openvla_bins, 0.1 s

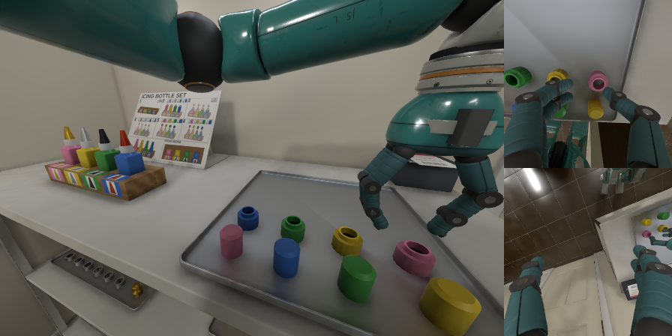R 429 -128 -117, 1 94 34, -78 -21 59, 126, tips 0 -75 146, 12 74 147, -12 74 147. L 200 64 215, 0 94 34, 93 12 -33, 44, tips 0 31 146, 12 -30 147, -12 -30 147. Base. Head 39 20. Camera 207, 0 -94 -34

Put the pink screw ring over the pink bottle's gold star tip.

128 128 128 128 128 128 255 128 128 128 128 128 128 128 128 128 132 130 127 128 128 128 89 128 128 128 128 128 128 128 128 128 128 128 128 128 128
